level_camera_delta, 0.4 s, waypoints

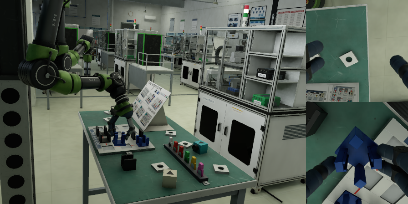R -118 429 1080, -8 99 -7, -90 -4 43, 48, tips 0 -32 145, 12 33 147, -12 33 146. L -425 272 1730, 0 100 0, -21 0 98, 84, tips 0 52 146, 12 -50 147, -12 -50 147. Base. Camera 530, 2 24 97, 100 -7 0

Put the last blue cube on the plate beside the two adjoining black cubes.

R440528560507496491486t500506498i500494499m500496499 L500500500500500500501t500500500i500500500m500500500 B500500500
